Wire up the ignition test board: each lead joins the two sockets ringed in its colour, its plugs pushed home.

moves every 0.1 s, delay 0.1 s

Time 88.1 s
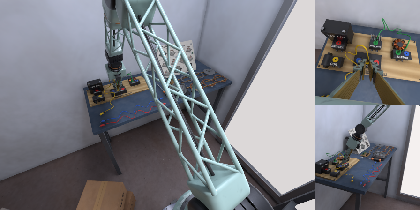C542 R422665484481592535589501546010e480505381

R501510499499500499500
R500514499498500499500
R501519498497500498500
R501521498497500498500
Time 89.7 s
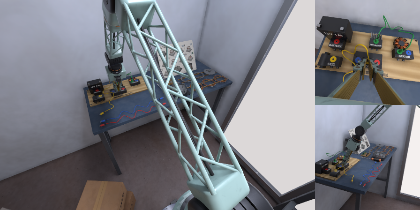C542 R422668484482592536589500546010e479506382

hold
hold
hold
hold
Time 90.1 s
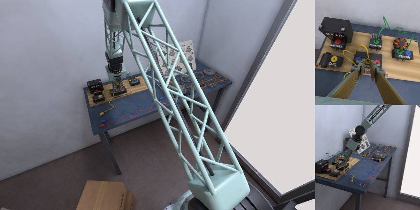C542 R422667484481592535589501546021e479506382

R500501500
hold
hold
hold
R501494498
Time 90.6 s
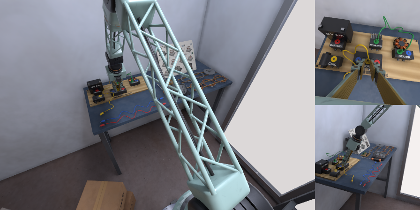C542 R422668484481592535589501546020e479506382

R502487496499501500500
R503477492495503500500
R503473490491505500500
R502473488487507501500
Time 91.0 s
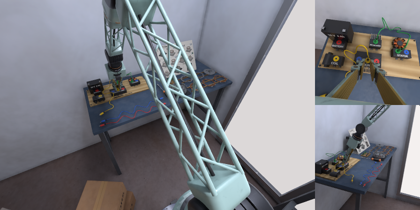C542 R423661482481593532590503544020e482501379

R501476487483509501500
R499480487481509501500
R498480485481509502525
R497483482481509502500
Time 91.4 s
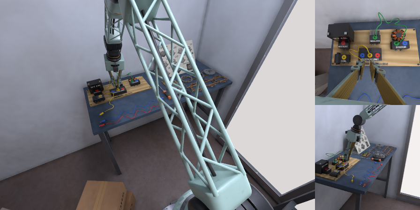C542 R423651476483598513595512530020e484501381

R496485481481510502500
R495490479481510502500
R494493478481509502500
R493496477480509502500
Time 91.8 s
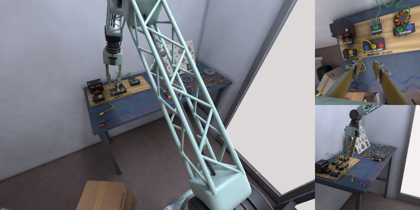C542 R421645468481598491597520512045e485505385

R492500477480509502500
R491505477480510502500
R491508477480510502500
R491511479480510502500
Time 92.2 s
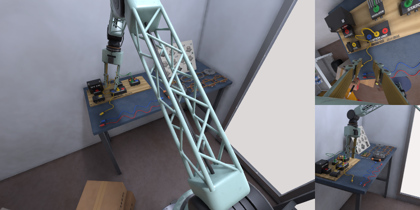C542 R418645459477592470597522493046e484514391

R491513480480509503500
R491514482481509503500
R491516483481510503500
R491517483480510503500
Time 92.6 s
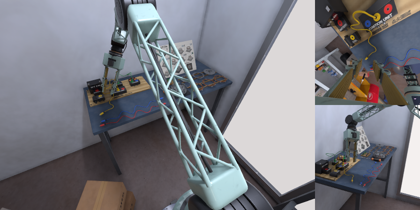C542 R414650451469581451594520474045e484526399

R491519485480510503500
R492520486481510502500
R493520487481510502500
R493521488481510503500
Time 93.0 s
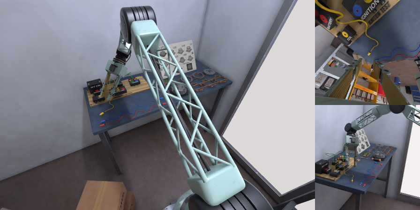C542 R411658444460566437589513456045e485541407

R493522490481510503500
R494522491484509503500
R495521492487508502500
R497516494492505501500
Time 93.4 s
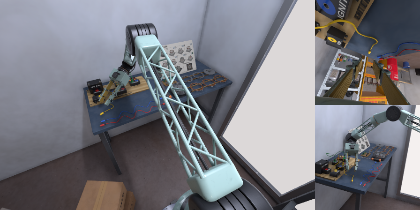C542 R408667440449549429582503443045e486556413

R498510496496502501500
R499504498499501501500
R500503500
R500501500
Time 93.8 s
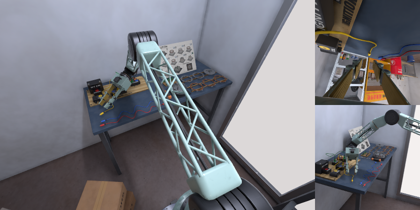C542 R407671439446544428580500440045e487559414

hold
hold
hold
hold
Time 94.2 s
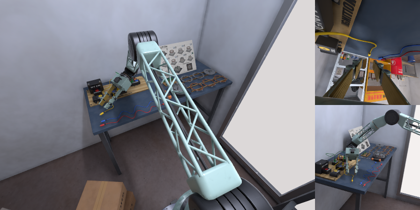C542 R407671439446544428580501440045e486559414

R499503497499500500477
R498507494499501500500
R496512491500502499500
R496514489500502499500
R496515489
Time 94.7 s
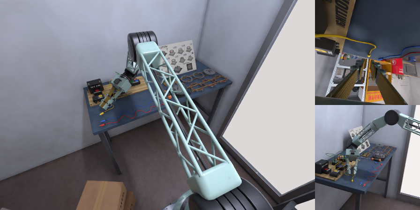C542 R406674436445544429579500439022e485559414

R496514492500501500500
R497511495
R498510497
R498507498
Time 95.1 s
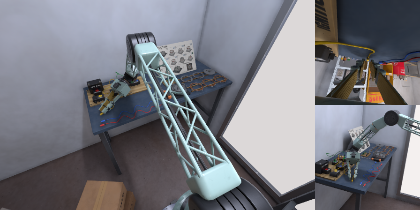C542 R405679433444543429579499438022e484561414

R498505498
hold
R499502499500500500477
hold
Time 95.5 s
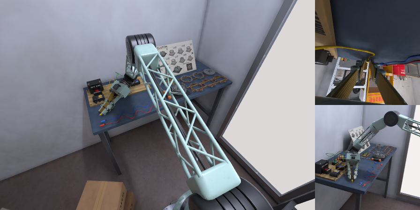C542 R404681432444543429578500438022e484562414

hold
hold
hold
hold
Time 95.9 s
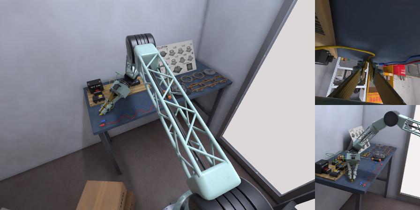C542 R404681432444543429578500438011e484562414

hold
R501502500
hold
hold
R500498500502499499500
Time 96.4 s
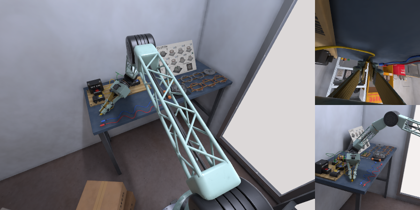C542 R404681432444543429578500438011e484562414

R500492500503498499500
R500484501507497499500
R500479502511494498500
R500476502514492498500
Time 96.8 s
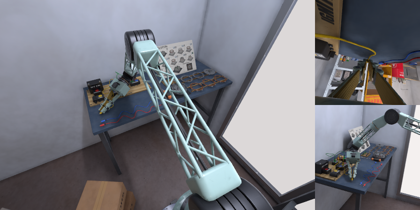C542 R404675433447549431581505441011e483554411

R498477503517490497500
R498477504518490497500
R498477505518490497500
R498478506517490498500
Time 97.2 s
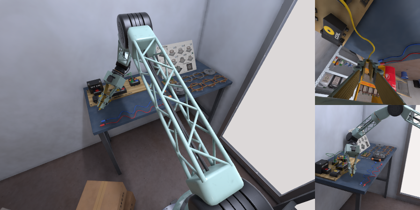C542 R403666434458567439588515455011e480537402

R497478507517490498500
R497479508518490497500
R496479509518491497500
R495480510518491497500
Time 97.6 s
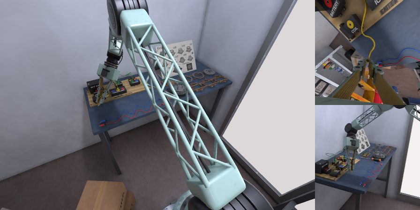C542 R402657438467581452594522473011e477522393

R495480512518491498500
R494481512518491498500
R495482514518491498500
R493484515518490497500
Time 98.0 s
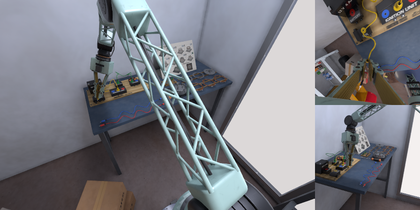C542 R400649443474592469597524491011e474510383

R493485517518491497500
R492488518518491498500
R492489519518491498500
R491493520518491498500
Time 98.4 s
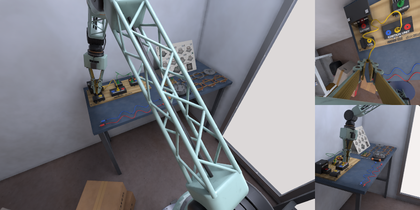C542 R397644450480597489597521510011e472503375

R490497520519491498500
R491503520519491498500
R492508519519491498500
R493512518518491498500
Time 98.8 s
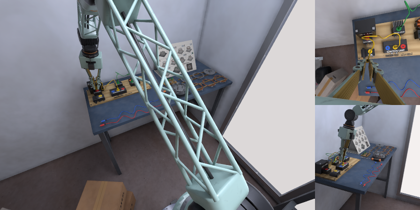C542 R393644459482598511595514528011e469500369

R494516515518492499500
R496519512518492499500
R496522509517492499500
R498523506513494499500
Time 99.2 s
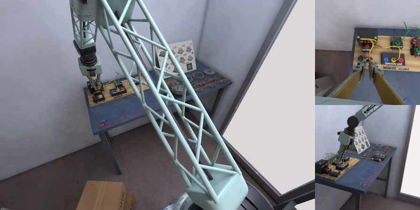C542 R391651464481593532591504542011e465499366

R498524503508496499500
R499519501
R500512500501500500500
R501507500
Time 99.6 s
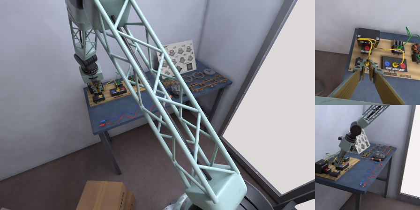C542 R390659465480590538589500546011e462502367

R501503500500500500500
R501502500
hold
hold
hold
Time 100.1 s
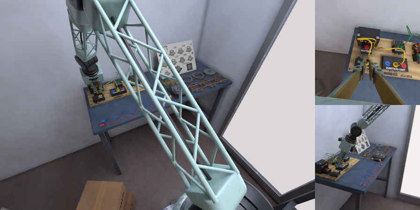C542 R390660465480590538589500546011e462502367

hold
R500503499501500500500
R499506498
R499510498502500499500
R500511499502500499500
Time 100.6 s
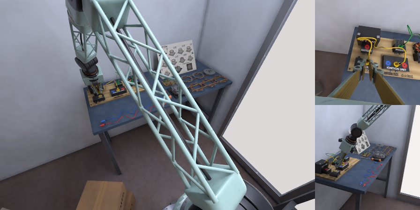C542 R390662465481590539589499546011e461503367

R500511499
R501509499501500500500
R500509499
R500511500500500499500
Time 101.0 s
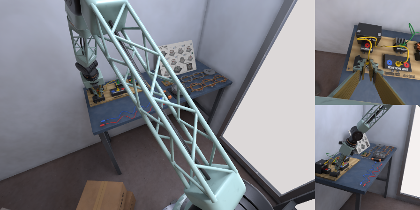C542 R390666464481589541589498546011e459505368

R501514499499500499500
R501519499497500498500
R502521499
R502524498
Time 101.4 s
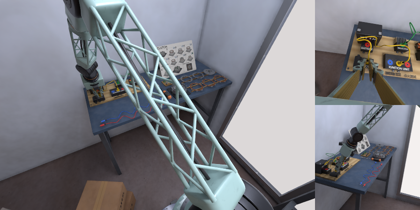C542 R390667465482590540589498546011e458507369

R502523498497500498500
R502519498
R502514499496500497500
R502509499499501499500
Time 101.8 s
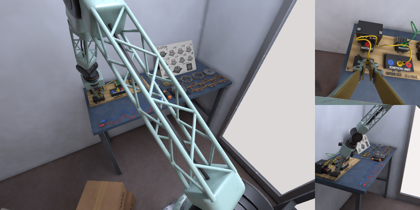C542 R390668465482590540589498546011e458507369

R501503499500500500500
R501498499499500500500
R501497500
hold
